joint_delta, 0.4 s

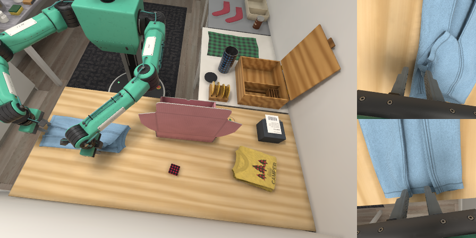R joints 91 35 -93 75 -84 93 -50, 698 -237 47, -14 0 -99, 99 0 -14, 31. L joints 94 7 -101 45 102 -88 -53, 777 66 50, -7 0 -100, -100 1 7, 32. Torso joints 514. Base. Camera 991 431 888, -46 1 -89, -10 99 7

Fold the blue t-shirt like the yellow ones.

R503503501505498499508500 L503501500504499500506500 B500500500
